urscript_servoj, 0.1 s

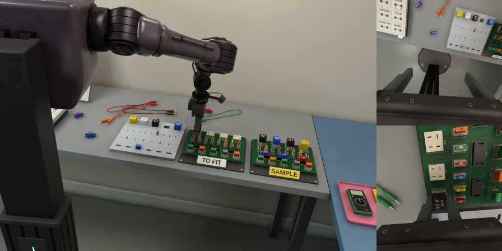R joints 52 62 -76 73 -65 -10 13, 455 -441 43, 0 0 -100, -99 13 0, 27. L joints 153 5 -112 119 -41 47 -147, 303 -52 415, 0 0 -100, 0 -100 0, 110. Torso joints 875. Base. Camera -820 -421 824, 85 1 -52, 5 -100 6
servoj([0.9006, 1.0880, -1.3266, 1.2741, -1.1330, -0.1783, 0.2351]) # right
rq_move(193) # right
servoj([2.6767, 0.0798, -1.9506, 2.0694, -0.7129, 0.8240, -2.5611]) # left
rq_move(0) # left
set_torso([0.875])
set_base([0.000, 0.000, 0.0000])

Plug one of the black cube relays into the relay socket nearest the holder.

servoj([0.8857, 1.0589, -1.3365, 1.2245, -1.1042, -0.1719, 0.2108]) # right
rq_move(255) # right
servoj([2.6736, 0.0721, -1.9553, 2.0583, -0.7124, 0.8271, -2.5665]) # left
